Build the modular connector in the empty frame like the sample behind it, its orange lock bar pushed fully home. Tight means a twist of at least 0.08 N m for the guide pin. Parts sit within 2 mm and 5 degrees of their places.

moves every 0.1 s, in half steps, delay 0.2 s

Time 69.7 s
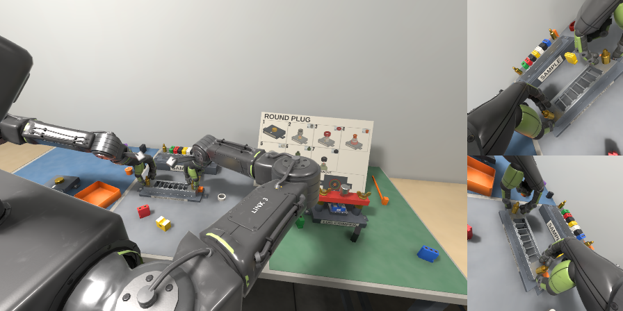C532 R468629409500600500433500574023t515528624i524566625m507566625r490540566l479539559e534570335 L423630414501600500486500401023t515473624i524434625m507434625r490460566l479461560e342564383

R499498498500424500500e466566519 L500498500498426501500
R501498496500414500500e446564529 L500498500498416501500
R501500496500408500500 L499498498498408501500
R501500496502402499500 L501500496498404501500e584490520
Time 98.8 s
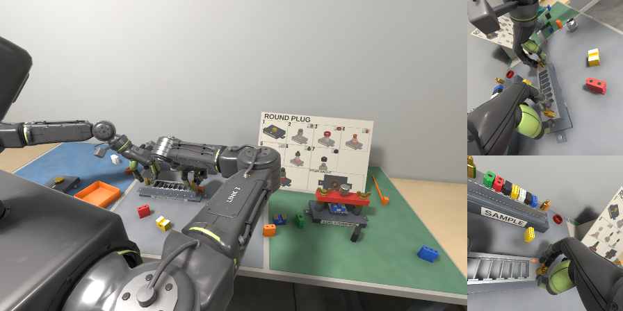C532 R468629409500600500539500592023t514528624i524566626m506566625r490540566l479539560e522569343 L422630414499600500404499471023t515472624i524434626m506434625r490460566l478461560e332570377

hold
hold
hold
hold
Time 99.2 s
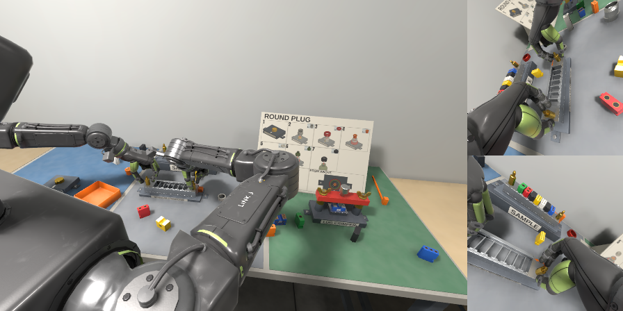C532 R468629409500600500524500597023t514528624i524566626m506566625r490540566l479539560e525569341 L422630414500600501410501457023t515472624i524434626m506434625r490460566l478461560e331569376

hold
L503496495
hold
hold
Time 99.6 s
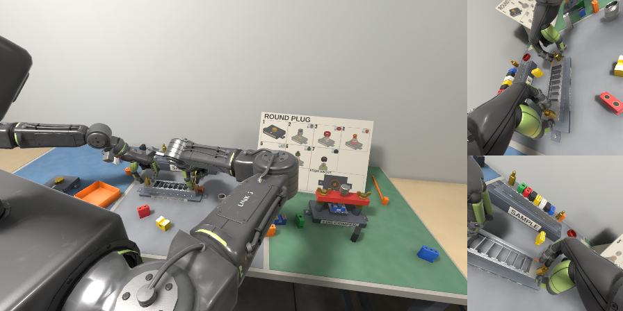C532 R468629409499600500525500597023t514528624i524566626m506566625r490540566l479539560e525569341 L422630414500600500410500457023t515472624i524434626m506434625r490460566l478461560e331569376

Rt501502500i500497500m500498500 L499496496t500498500i500504500m500502500
R501498496t501505500i500494500m500495500 Lt500496500i500506500m500505500
Lt500496500i500506500m500505500
Rt500504500i500494500m500495500 Lt500496500i500507500m500505500
Rt500504500i500494500m500495500 Lt500496500m500505500
